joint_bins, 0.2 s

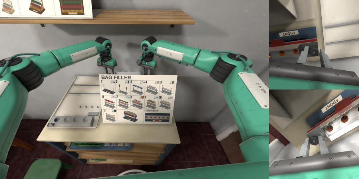R joints 89 24 -91 71 -91 88 -101, 715 -133 163, 0 0 -100, 52 85 0, 26. L joints 91 19 -95 62 -87 86 -161, 742 116 160, 0 0 -100, 42 91 0, 34. Torso joints 655. Base. Camera 139 -7 627, 69 -6 -72, -8 -100 0

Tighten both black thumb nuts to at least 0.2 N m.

130 128 125 128 130 126 213 29 128 128 127 128 129 128 126 80 128 128 128 128
